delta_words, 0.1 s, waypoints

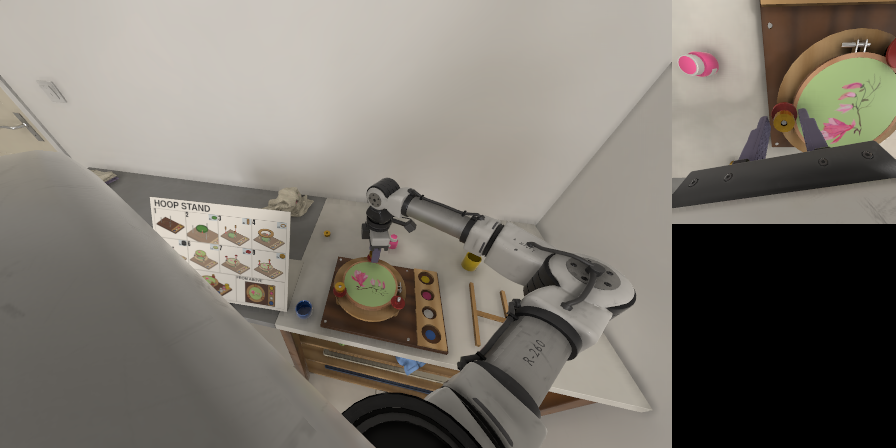R 119 543 454, 1 100 0, 0 0 -100, 40. Base. Camera 645, 0 68 73, 100 0 0

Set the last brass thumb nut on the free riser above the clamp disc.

R up 4 B501500500
